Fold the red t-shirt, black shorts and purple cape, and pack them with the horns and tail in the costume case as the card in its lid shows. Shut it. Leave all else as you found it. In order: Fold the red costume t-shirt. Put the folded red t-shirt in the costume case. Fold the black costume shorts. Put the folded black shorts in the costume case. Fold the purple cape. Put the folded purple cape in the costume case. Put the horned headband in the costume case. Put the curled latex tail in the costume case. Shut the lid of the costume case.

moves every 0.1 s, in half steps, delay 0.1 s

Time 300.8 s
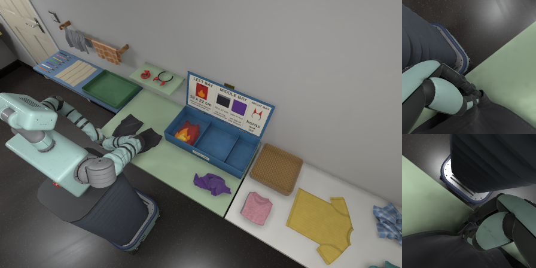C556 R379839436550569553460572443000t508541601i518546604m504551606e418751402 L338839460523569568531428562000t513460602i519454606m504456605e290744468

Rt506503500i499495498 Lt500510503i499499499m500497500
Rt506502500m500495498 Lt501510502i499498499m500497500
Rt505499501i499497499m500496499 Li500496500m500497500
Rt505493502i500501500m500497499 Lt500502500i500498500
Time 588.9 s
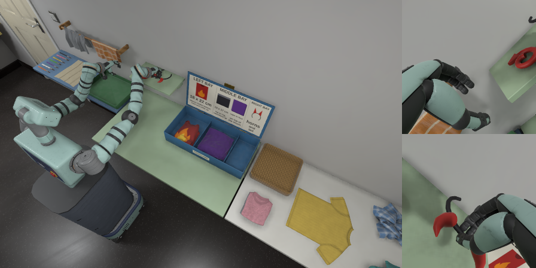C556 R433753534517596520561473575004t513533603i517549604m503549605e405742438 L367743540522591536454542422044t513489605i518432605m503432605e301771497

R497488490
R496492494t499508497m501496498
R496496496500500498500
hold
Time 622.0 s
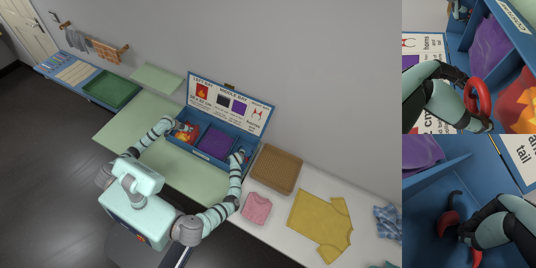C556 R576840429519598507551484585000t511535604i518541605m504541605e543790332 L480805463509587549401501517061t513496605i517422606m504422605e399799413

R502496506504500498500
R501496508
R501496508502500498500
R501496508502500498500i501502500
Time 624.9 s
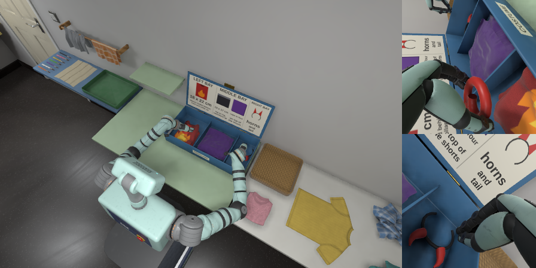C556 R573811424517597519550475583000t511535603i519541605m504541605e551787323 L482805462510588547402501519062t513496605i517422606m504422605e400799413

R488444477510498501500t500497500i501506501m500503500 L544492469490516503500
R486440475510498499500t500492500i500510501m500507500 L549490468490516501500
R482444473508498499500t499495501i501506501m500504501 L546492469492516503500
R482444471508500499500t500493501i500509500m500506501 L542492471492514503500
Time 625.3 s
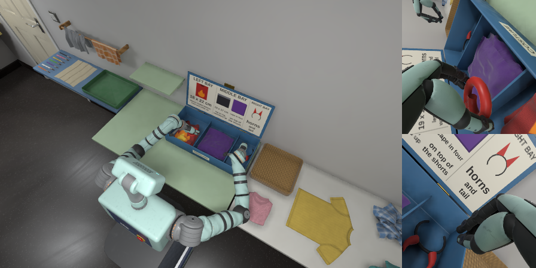C556 R570800420517595526549469582001t511531603i519545606m504546605e554786318 L492804455513591539405500530062t513496605i517422606m504422605e407795415

R480444470508500497500t500497500i500506499 L540492471490512501500
R480446468506500496500t501496500i499510500m500506500 L538494473492512503500
R478448468506500496500t501499500i499503499m500502499e514486479 L538494473492510503500
R478448466508500495500t501496501i499504500m500505500 L536492475492510501500
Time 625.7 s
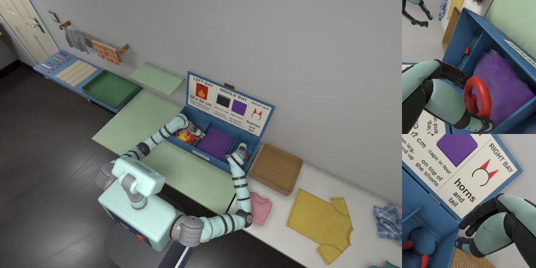C556 R566788413519593532548463580013t511526604i519553606m504551605e557785313 L502803449513594532408500539062t513496605i517422606m504422605e416790415

R477450464508500495500m500503500 L534492474494510502500
R475452462506500496500t500494500i500505500m500506500 L532494476494508504500
R475452462506500494500t501499500i500501500m500502500 L532494476494506504500
R475452462508500495500t501494500i500506499m500507500 L530494476494506502500
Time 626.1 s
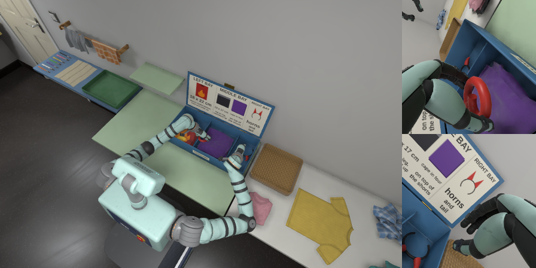C556 R562778405523590537547456577021t512522604i518557606m503556605e559782308 L510803444513596526411500546062t513496605i517422606m504422605e423786414

R475456460508500497500t501499500i500502499m500502500 L526494478494506502500
R476464466506498496500t500494500i500506500m500506500 L519494483
R482474477504500496500 L513494487498502502500e510482503
R489484489
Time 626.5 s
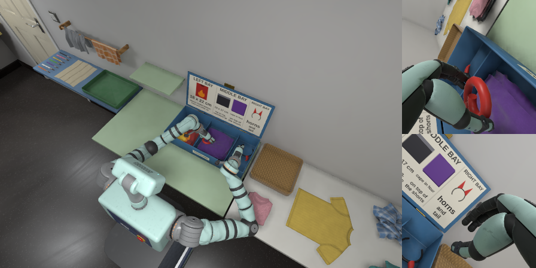C556 R557769398525587543545450574030t513518605i518561605m503561605e561781303 L516802439512597522413500549062t513496605i517422606m504422605e429782413

hold
R496496500
hold
hold
hold
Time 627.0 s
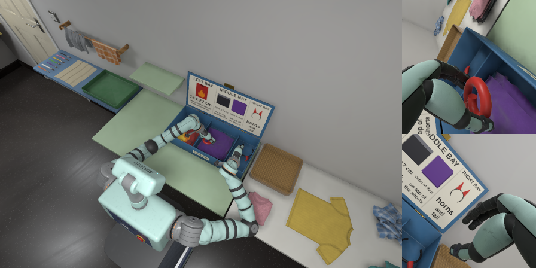C556 R556769397526587543545450574035t512516605i518563606m503563605e561780303 L516802439512597521413500549062t513496605i517422606m504422605e430781414

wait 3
R496496500 L494496500
L490496501500498500500 B500499498
L486496505 B500498497
L481498509500498500500 B500497495
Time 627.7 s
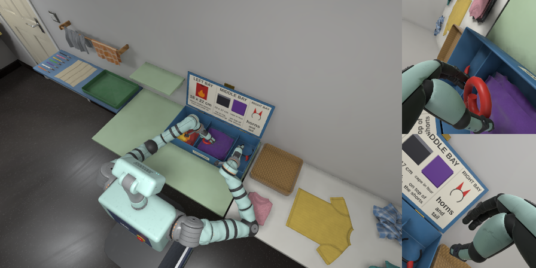C556 R557769397526587543545450574035t512516605i518563606m503563605e561780302 L516802439512597521413500548062t513496605i517422606m504422605e429781414

L477498510 B500496493
L473496512500496500500 B500494491
L469496516 B501493490
L465496517500496500500 B501493489
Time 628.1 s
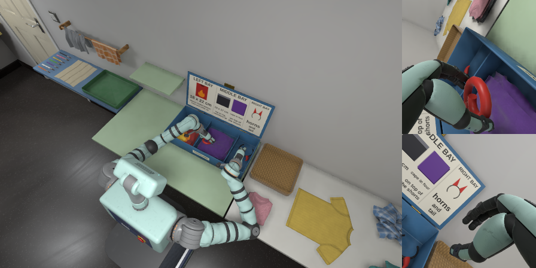C556 R560768394527587542546450573035t512516605i518563606m503563605e563780299 L515802439512597521413500549062t513496605i517422606m504422605e429783414

R498498500 L460498521500494500500 B500492487
L456496525500494500500 B500491486
L452496524500494500500 B501490484
L448496526500492500500 B501490483
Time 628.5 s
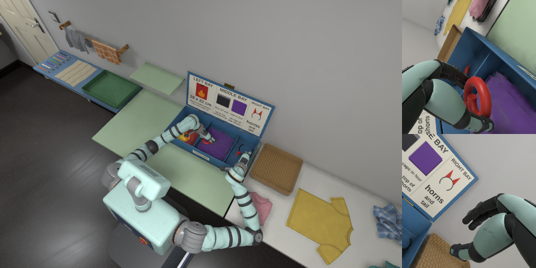C556 R567769386529587541550450571035t512516605i518563606m503563605e566780290 L515802440512597521413500549062t513496605i517422606m504422605e430785416

L446498530500492500500 B500489482
L441498534500492500500 B500488481
L437496533500492500500 B500487480
L437496533500492500500 B501487479
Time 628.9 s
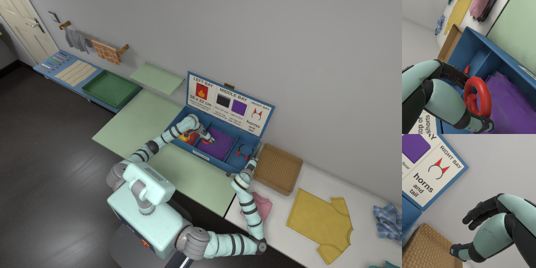C556 R575769376531587539554450568035t512516605i518563606m503563605e569780280 L515802440512597521412500548062t513496605i517422606m504422605e430788417

L435496533500492500500 B501486478
L433498537500490502500e453508507 B500486477
L433498537500490502500 B500486477
L429498537500490500500 B501486477
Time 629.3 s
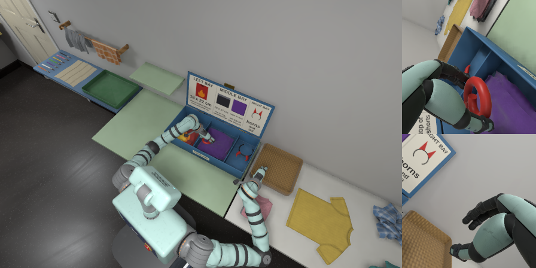C556 R584769364533587537558450565035t512516605i518563606m503563605e571780270 L515802440512597521412500548062t513496605i517422606m504422605e431789416

L429498537500492500500 B501485476
L431498539500492500500 B500485476
L431496539500490500500 B500485476
L429496537500490500500e452504504 B501485476
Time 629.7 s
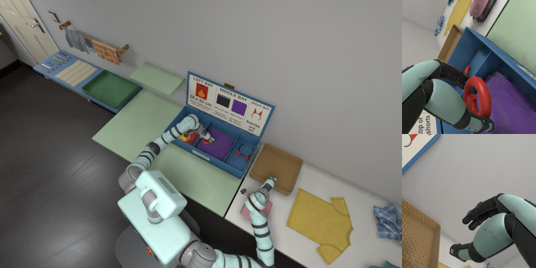C556 R593769350536587535562450560035t512516605i518563606m503563605e573780257 L515802440512597521413500549062t513496605i517422606m504422605e431790416

L431496537500490502500e454504503 B501485477
L433498537500490502500e454498503 B501486477
L433496537500492500500e452496502 B500486477
L433496535500492500500t501489500i499508500m499502500e454496503 B500486478
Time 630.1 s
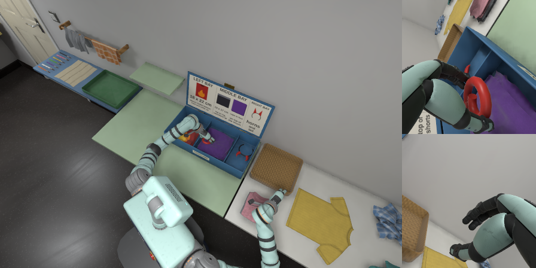C556 R601769335538587532567450555035t512516605i518563606m503563605e575780244 L515802440512597521412500548062t513496605i517422606m504422605e433790414

L435496533500490500500 B501487479
L441496532500492500500 B501488480
L445498532500492502500 B500488481
L446498530500492502500 B500488481
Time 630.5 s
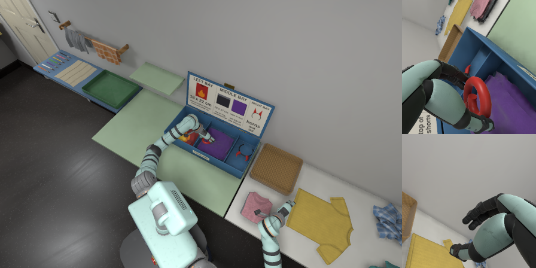C556 R608769319541587529570450550035t512516605i518563606m503563605e575780229 L515802440512597521413500548061t514496605i517422605m503422605e434789411

L448496526500494500500 B501489482
L452496524500494500500 B501490484
L456498525502494500500e476502496 B500491486
L460498521502494500500e480502497 B500492487
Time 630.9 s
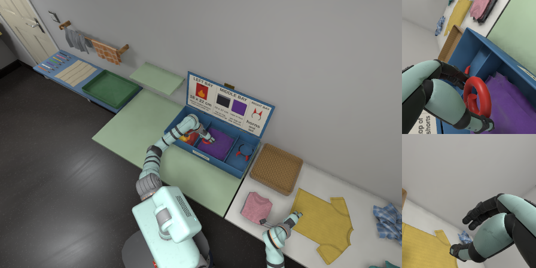C556 R612769307542587527573450547035t512516605i518563606m503563605e574780220 L515802440512597521413500548062t514496605i517422605m503422605e435788408

L465496517500494500500e482500497 B500493488
L469496516 B500493489
L473498514500498500500 B500494491
L479498510500496502500t499489500i500508501 B501496493
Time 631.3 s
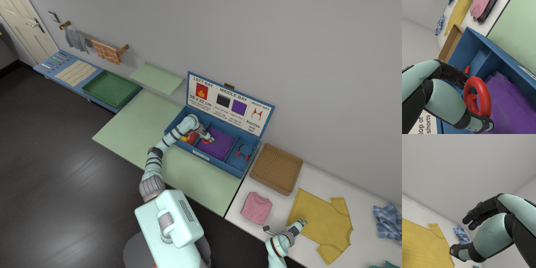C556 R614768300543587525575450544035t512516605i518563606m503563605e574780213 L515802440512597521413501549062t514496605i517422605m503422605e437788406

L485496507 B501497495
L490498505 B500498496
L492498503
hold
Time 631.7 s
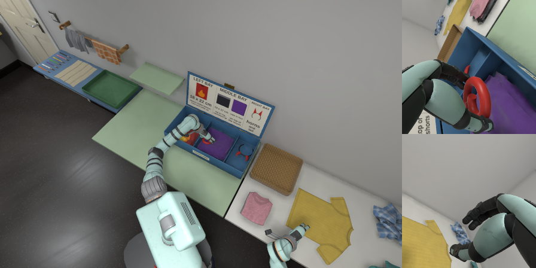C556 R615769297543587525575450543035t512516605i518563606m503563605e573780212 L516802440512597521413500549062t513496605i517422606m503422605e437788406

L496496498
hold
hold
L511496493500502500500
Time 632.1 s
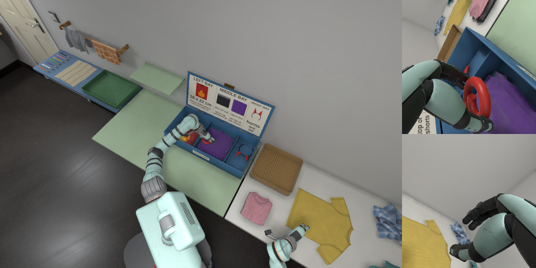C556 R615769296544587525575450543035t512516605i518563606m503563605e573780211 L515802440512597521413500549062t513496605i517422606m503422605e437788406

L525496486502506500500
L540498479502510498500
L548500476502512498500
L552500474502514498500
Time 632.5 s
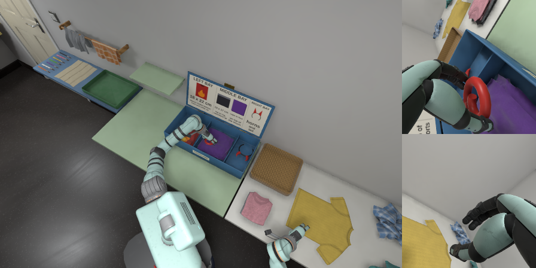C556 R615768296544587525575450543035t512516605i518563606m503563605e573780211 L520802437513597521415500552062t513496605i517422606m503422605e441788406

L552500472504514496500
L550502474504514496500
L550504474502516496500
L550504474502516496500e553510490
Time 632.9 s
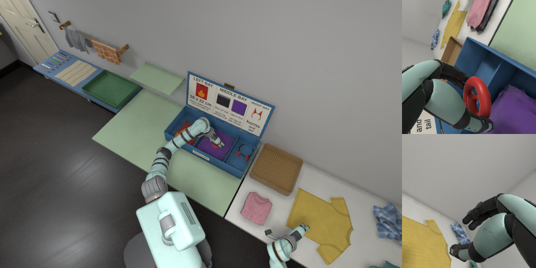C556 R615769296544587525575450543035t512516605i518563606m503563605e573780212 L532804432516596522421500561062t512496605i517422606m503422605e450789406

L550506472504516496500
L550506472504516496500
L550506472504516496500
L552510470504518494500m501503501
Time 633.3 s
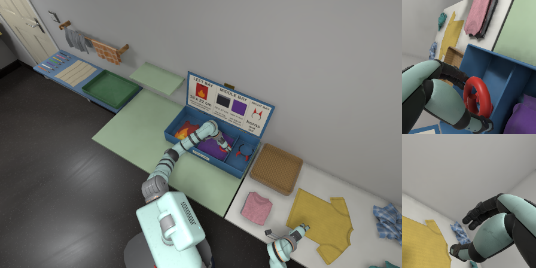C556 R615769296544587525575450543035t512516605i518563606m503563605e573780211 L544806427521595522429500571062t512496605i517422606m503422605e461790404

L555512468504520494500
L553514468504522494500
L548518472504520494500
L538522477502516494500
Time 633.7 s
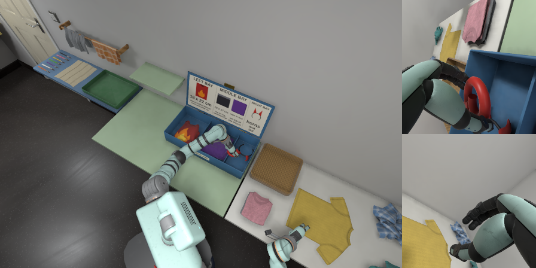C556 R615769296544587525575450543035t512516605i518563606m503563605e573780211 L557809420528594521441500581062t512496605i517422606m504422606e472791401

L523528484502514496500
L513540491502510498500
L506548494500506500500
L500544496
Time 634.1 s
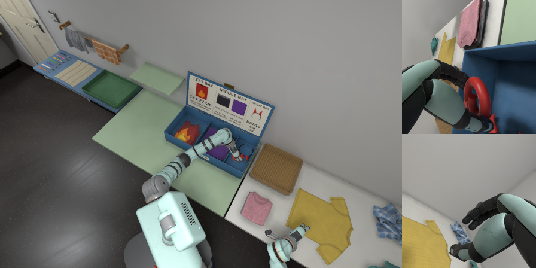C556 R615769296544587525575450543035t512516605i518563606m503563605e573780211 L564818416533593519451500587062t512496605i517422606m504422606e479793396

L498532498500502500500
L498516498
hold
hold
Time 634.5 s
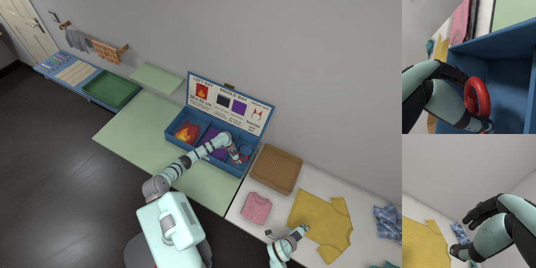C556 R615769296544587525575450543035t512516605i518563606m503563605e573780211 L564825416533593518452500588062t512496605i517422606m504422606e479795395

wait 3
L500496498
hold
Lt501489500
hold
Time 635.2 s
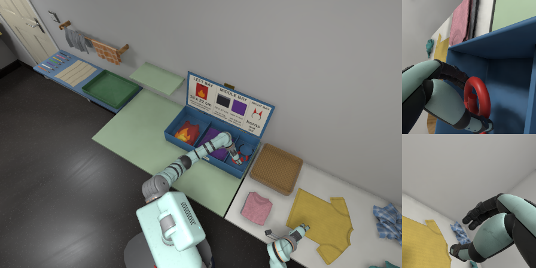C556 R615769296543587525575450543035t512516605i518563606m503563605e573780211 L564825416533593518452500588062t513496605i517422606m504422606e479795395

hold
L498502498
L498508498500500498500
L496514498
L496518498
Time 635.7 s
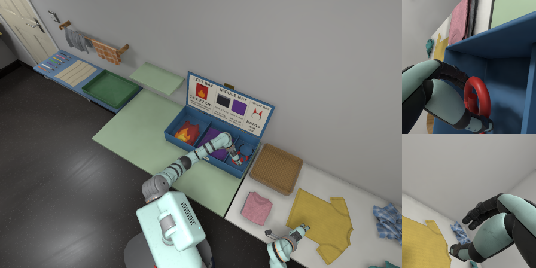C556 R615769296543587525575450543035t512516605i518563606m503563605e573780211 L564827416533593518452500588062t513496605i517422606m504422606e479796394

L496520498
L496520498502500498500
L498520500
L498520500
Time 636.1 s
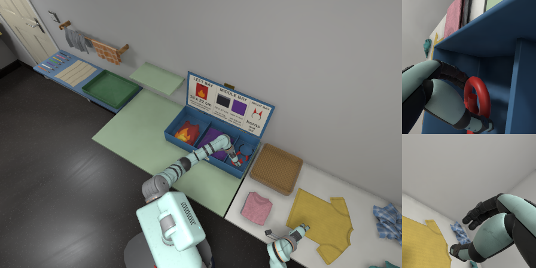C556 R615769296543587525575450543035t512516605i518563606m503563605e573780211 L564832416534592519452500588062t513496605i517422606m504422606e478797393

L496514498
L496510498
hold
hold
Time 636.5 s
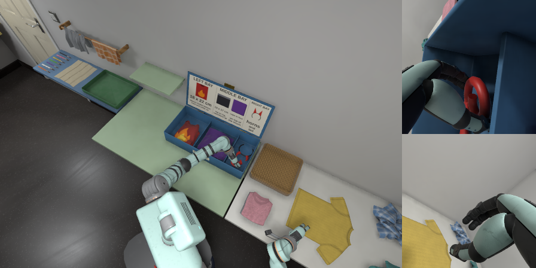C556 R615769296543587525575450543035t512516605i518563606m503563605e573780211 L564835416534592519452500588062t513496605i517422606m504422606e478798392

L498496498500500498500
hold
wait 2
L498498500
L498502500
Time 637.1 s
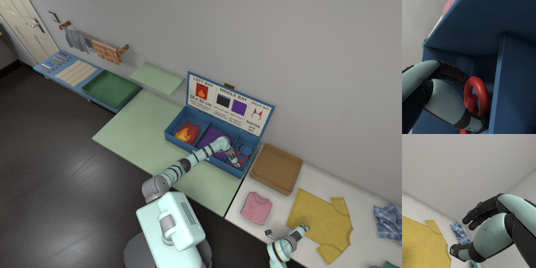C556 R615769296544587525575450543035t512516605i518563606m503563605e573780211 L564835416535592519452500588062t513496605i517422606m504422606e478799392

L498504498e509504493
L498504498
L498504498
L498504500
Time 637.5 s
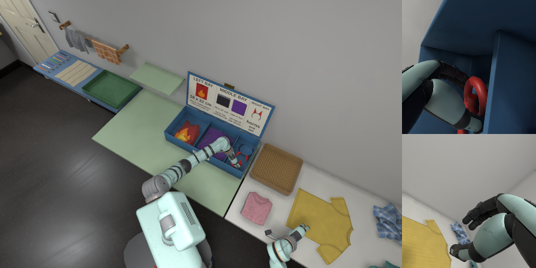C556 R615769296543587525575450543035t512516605i518563606m503563605e573780211 L564837416535592519452500588062t513496605i517422606m504422606e479800391

L498506500
L498506498
L498506498502498498500
L498506498
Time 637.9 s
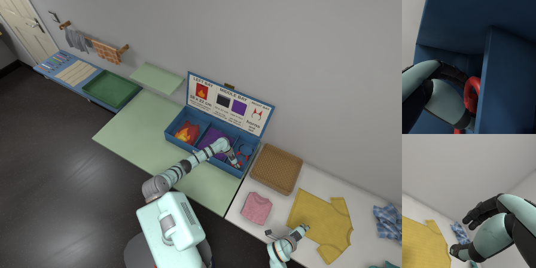C556 R615769296544587525575450543035t512516605i518563606m503563605e573780211 L564839416535592519452500588062t513496605i517422606m504422606e479800391

L498504498
hold
L498498500
hold
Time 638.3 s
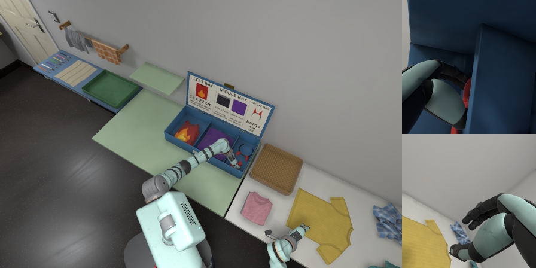C556 R615769296544587525575450543035t512516605i518563606m503563605e573780211 L564840416535591520451500587062t513496605i517422606m504422606e478801390

hold
hold
hold
L500498500500502500500
Lt501492500i499507500m500502499
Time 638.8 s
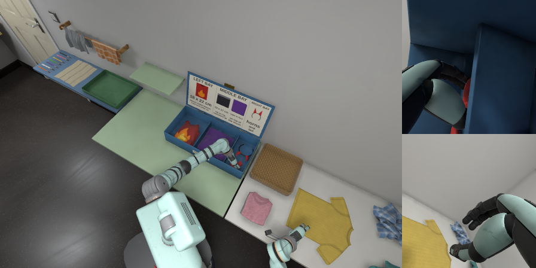C556 R615769296544587525575450543035t512516605i518563606m503563605e573780211 L564841416535591520451500587062t513496605i517422606m504422606e478801390

Lt500497500i500502500m500501500
Lt500501500i500499500m500499500
Lt500501500i500498500m500498500
L498496498498500500500t500501500i500498500m500498500
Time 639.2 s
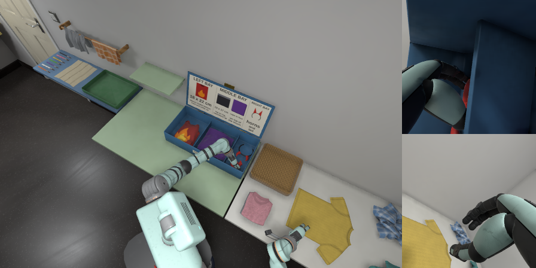C556 R615769296543587525575450543035t512516605i518563606m503563605e573780211 L564841416535591520452500588064t513498605i517421605m504421605e479800390

Lt500502500i500498500m500497500
Lt500506500i500494500m500494500
Lt500508499i500496500m500494500
L496494500t500507499i500497500
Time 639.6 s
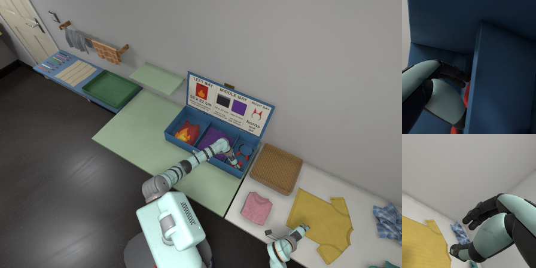C556 R615769296544587525575450543035t512516605i518563606m503563605e573780211 L564841416535592519452501588074t513502605i517415605m503416605e479800390

L496486500i500499500m500498500
L498474498
L498458498t500501500
L496448500500500502500
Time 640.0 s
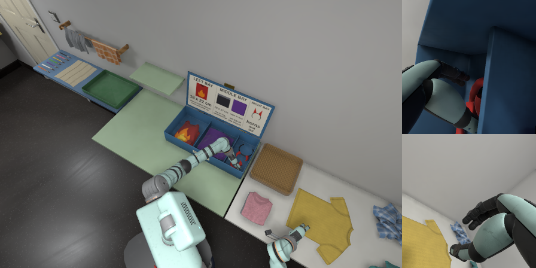C556 R615769296544587525575450543035t512516605i518563606m503563605e573780211 L564837416535592519452501588081t513508604i518413605m503413605e478800391

L496444502500498504500
L496444502
L494442502498496502500
L494442502498494504500t500499500i500501500m500501500
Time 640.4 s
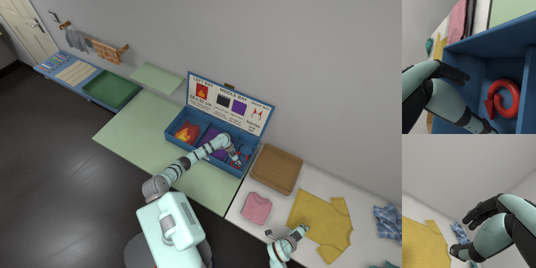C556 R615769296544587525575450543035t512516605i518563606m503563605e573780211 L563825416533592519451500587081t513508604i518413605m503413605e478797394

L492444505498494504500t500496501i500502501
L490448505498492504500t500499500i500501500
L492456505498492502500
L494468504498494502500
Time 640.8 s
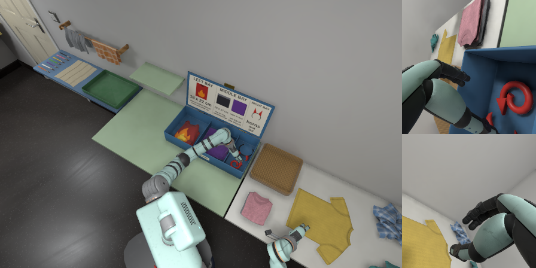C556 R615769296544587525575450543035t512516605i518563606m503563605e573780211 L562814417529594520446499584078t513506605i517415605m503414605e477792398

L496482502
L498492500
L498496498
hold
L496496500t500499500m500501500
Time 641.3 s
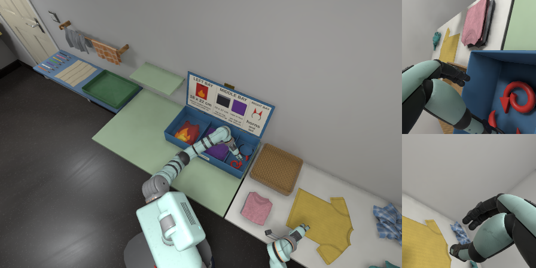C556 R615769296543587525575450543035t512516605i518563606m503563605e573780211 L561811418528594519444500583079t513507604i517415605m503414605e476791399

L490490503498494500500
L483484509498486502500t500499500i500502500m500502500
L475474514496480502500
L468468520494474500500t500498500i500502500m500502500e475500508
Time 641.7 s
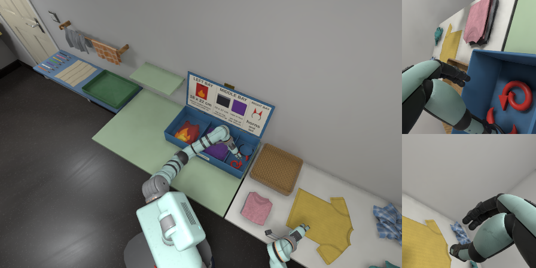C556 R615769296543587525575450543035t512516605i518563606m503563605e573780211 L559809419526594520438500579077t513505604i517416605m503416605e474790400

L466466522492470499500t500495501i500502501m500501500e473500510
L466466522492470501500t500498500i500502500m500502500e471496512
L468464522492470501500t500496501i500503500m500501500
L470462522490470499500t499499500i500500499m500502500
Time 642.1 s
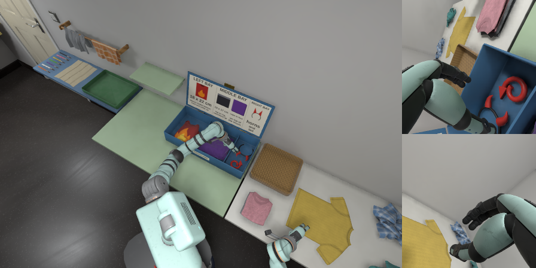C556 R615769296543587525575450543035t512516605i518563606m503563605e573780211 L551802424521596520422504563071t513502605i517419606m503417605e467790403

L470464522490472497500t500498500i500499500m500501500
L470464522492472495500t500494500i500502501m500502500
L470462520492472495500t500501500i500501500m500501500
L472462520492470495500t500498500i500504500m500502500
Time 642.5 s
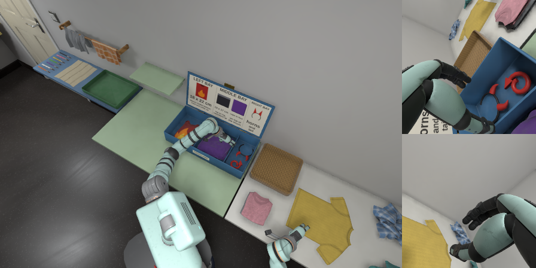C556 R615769296544587525575450543035t512516605i518563606m503563605e573780211 L544793430519597517409511541066t513498605i517420606m504419605e459787406

L474462520492470495500t500501500i500499500m500502500
L476462520492472495500i500499500m500501500
L476462522492472493500t500496500i500502500m500502500
L478458524493472491500t500499500m500503500e488492505
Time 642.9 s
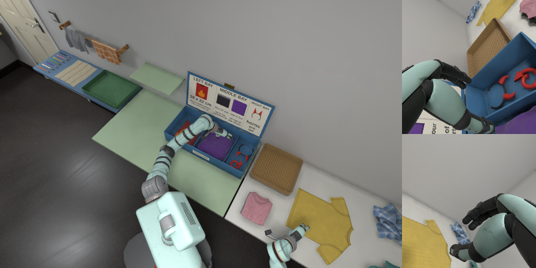C556 R615769296544587525575450543035t512516605i518563606m503563605e573780211 L539785435520597516403517519065t513498605i517421606m504421605e453785408

L480458525493472491500e492492503
L482458527493472491500t500498500e492490505
L482458527493472489500t500500499m500502500
L484458527495470490500t499500500m500501500
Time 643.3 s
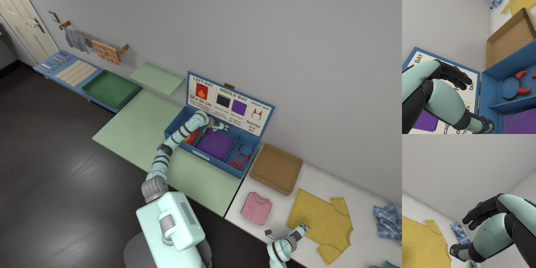C556 R615769296543587525575450543035t512516605i518563606m503563605e573780211 L536778440523596515403523499061t513496605i517423606m504423605e451783409

L486456529497470488500t500496500i500504500m500503500
L488458531497472488500t500498500i500503500
L490458531497474486500t500501500i500498500m500501500
L490456529499474486500t500496500i500501500m500502500
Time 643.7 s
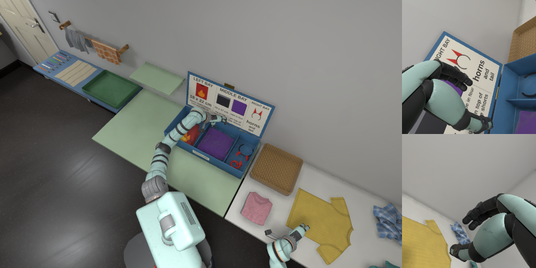C556 R615768296544587525575450543035t512516605i518563606m503563605e573780211 L533769448528595517408531477056t513494605i517426606m504426605e449780410

L490458529501472486500t500499500i500501500
L492458529503472486500t500498500m500502500
L494458528503474486500t500501500i500499500m500501500e514496501
L496458528503474486500t500497500i500501500m500501500e518498499
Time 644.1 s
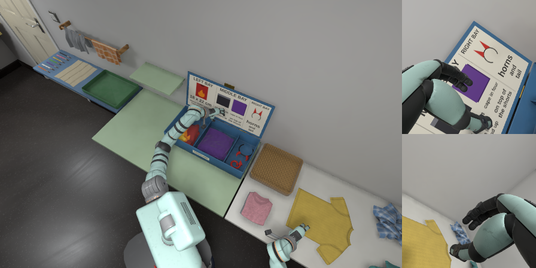C556 R615768296544587525575450543035t512516605i518563606m503563605e573780211 L532759456534591525420542457054t513493605i517426606m504428605e450778411

L498460530505474486500t500499500i501500500m500502500
L498462530509474487500t500498500i500503500
L500460530511474485500m500502500
L502460532511474485500t500498500i500503500m500502500
